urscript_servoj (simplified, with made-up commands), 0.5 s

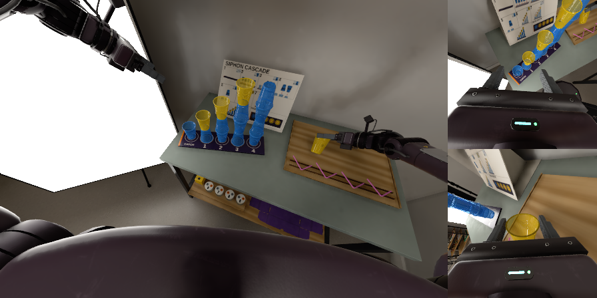R joints 76 65 -112 59 -4 50 -72, 617 -422 867, 53 65 -55, 37 -75 -54, 69. L joints 135 65 -116 98 -62 28 -96, 572 265 1169, 43 -45 -78, -75 -66 -3, 77. Torso joints 720. Base. Camera 127 6 1420, 56 5 -83, 9 -100 0
right: servoj([1.3270, 1.1309, -1.9616, 1.0239, -0.0675, 0.8664, -1.2556])
right: rq_move(96)
left: servoj([2.3616, 1.1314, -2.0301, 1.7029, -1.0858, 0.4814, -1.6773])
left: rq_move(76)
set_torso([0.720])
set_base([0.000, 0.000, 0.0000])

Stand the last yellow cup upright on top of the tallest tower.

right: servoj([0.9132, 1.0448, -1.6320, 0.7921, 0.5154, 1.1095, -1.5522])
set_base([0.000, 0.000, 0.0001])
